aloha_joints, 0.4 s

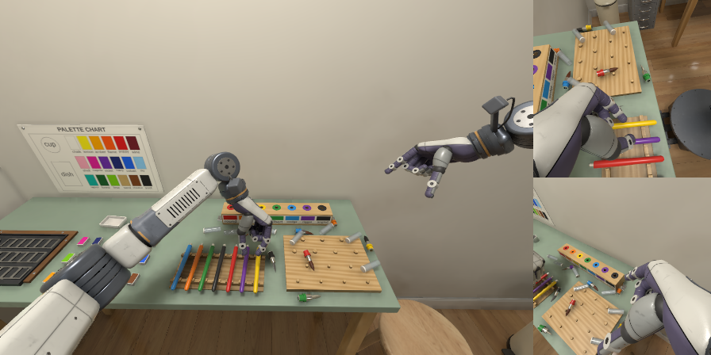R joints 90 65 -75 76 122 -73 7, 587 -330 261, -26 56 -79, 95 31 -9, 72, tips 15 -12 123, 15 106 124, 6 44 74, -10 40 66, -21 39 60. L joints 63 18 -52 78 86 -100 -12, 511 42 97, -47 17 -86, -21 93 29, 10, tips 15 -29 124, 15 -64 126, 6 -44 75, -10 -40 66, -22 -39 60. Torso joints 626. Base. Camera 139 1 558, 84 1 -55, 1 -100 0
[1.102, 0.317, -0.901, 1.366, 1.505, -1.753, -0.213, 0.11, 0.015, -0.029, 0.124, 0.015, -0.064, 0.126, 0.006, -0.044, 0.075, -0.010, -0.040, 0.066, -0.022, -0.039, 0.060, 1.579, 1.126, -1.311, 1.329, 2.121, -1.277, 0.124, 0.75, 0.015, -0.012, 0.123, 0.015, 0.106, 0.124, 0.006, 0.044, 0.074, -0.010, 0.040, 0.066, -0.021, 0.039, 0.060, 0.626, 0.000, 0.000, 0.000]

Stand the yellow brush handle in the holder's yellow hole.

[1.128, 0.211, -1.020, 1.150, 1.589, -1.767, -0.463, 0.11, 0.015, -0.029, 0.124, 0.015, -0.065, 0.126, 0.006, -0.044, 0.074, -0.010, -0.040, 0.065, -0.021, -0.039, 0.059, 1.579, 1.127, -1.311, 1.332, 2.121, -1.275, 0.125, 0.75, 0.015, -0.012, 0.123, 0.015, 0.106, 0.124, 0.006, 0.043, 0.075, -0.010, 0.040, 0.066, -0.021, 0.039, 0.060, 0.626, 0.000, 0.000, 0.000]
